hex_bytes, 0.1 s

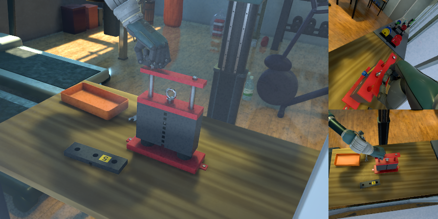R -11 318 788, 0 100 0, 94 0 -35, 2, tips 18 34 105, 18 58 108, 6 44 70, -10 40 62, -21 40 56. Base. Camera 1395, 4 49 87, 100 -7 0

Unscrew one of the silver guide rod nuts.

8068087FC7F77F9552FFF8008008008008008008008007E98018007E9800800800800800800
